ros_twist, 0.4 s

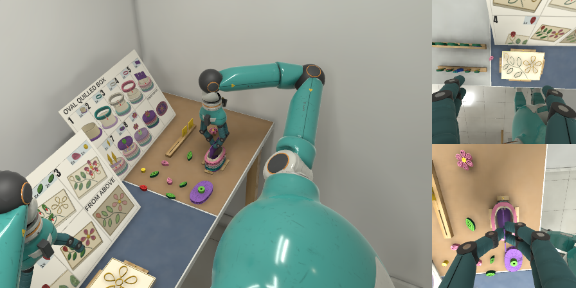R 388 -377 94, -3 -1 -100, -100 -1 3, 0, tips 0 -7 145, 12 7 146, -12 8 146. L 400 277 260, 0 0 -100, 0 -100 0, 126, tips 0 75 145, 12 -74 147, -12 -74 147. Base. Camera -52 467 915, 34 -67 -66, -89 -45 -1

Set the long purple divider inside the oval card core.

right_twist: {linear: {x: -0.001, y: -0.001, z: -0.024}, angular: {x: 0.00, y: 0.00, z: 0.00}}
right_gripper: {position: 0.000}
right_thumb: {thumb_x: 0.000, thumb_y: 0.000, thumb_z: 0.000}
right_index: {index_x: 0.000, index_y: 0.000, index_z: 0.000}
right_middle: {middle_x: 0.000, middle_y: 0.000, middle_z: 0.000}
left_twist: {linear: {x: 0.000, y: 0.000, z: 0.000}, angular: {x: 0.00, y: 0.00, z: 0.00}}
left_gripper: {position: 0.126}
left_thumb: {thumb_x: 0.000, thumb_y: 0.000, thumb_z: 0.000}
left_index: {index_x: 0.000, index_y: 0.000, index_z: 0.000}
left_middle: {middle_x: 0.000, middle_y: 0.000, middle_z: 0.000}
cmd_vel: {linear: {x: 0.000, y: 0.000}, angular: {z: 0.000}}
